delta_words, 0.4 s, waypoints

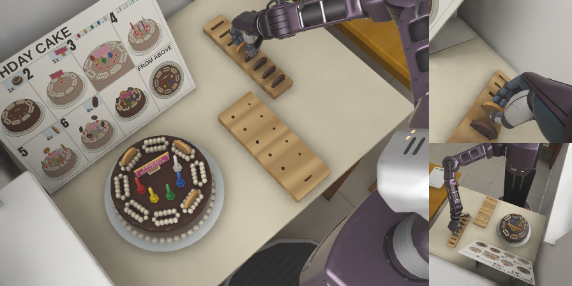R 63 949 677, -1 100 2, -65 -2 76, 14, tips 13 26 105, 20 52 106, 6 53 106, -8 33 56, -18 33 50. Base. Camera 991, -1 92 40, 100 1 0

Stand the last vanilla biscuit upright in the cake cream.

R right 0 close 14t500507500i500490500m500491500r500500500l500500500 B500500500
